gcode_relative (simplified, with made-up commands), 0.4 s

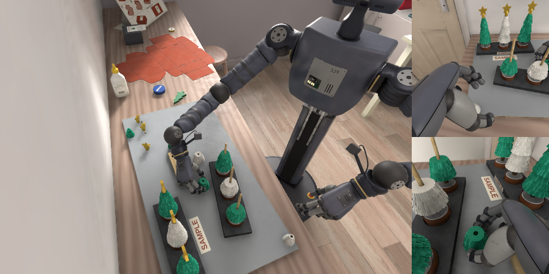R 627 -150 37, -33 47 -82, 83 56 0, 39, tips 15 14 124, 24 66 126, 6 70 125, -10 40 66, -22 39 59. L 519 190 199, -1 -50 -87, -100 9 -4, 56, tips 15 -11 124, 24 -82 126, 7 -82 126, -10 -40 65, -21 -39 60. Base. Camera 986 184 883, -49 -43 -75, -67 74 1

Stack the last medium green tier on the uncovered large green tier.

T1 G91 G1 X0.2 Y1.1 Z13.0 A0.0 B0.0 C0.0 S23.4
T1 M100 (thumb) -0.1 3.8 0.2
T1 M100 (index) -0.9 2.6 0.1
T1 M100 (middle) 0.1 -2.2 0.5
T1 M100 (ring) 0.0 0.0 -2.1
T1 M100 (little) 0.9 0.0 -2.2
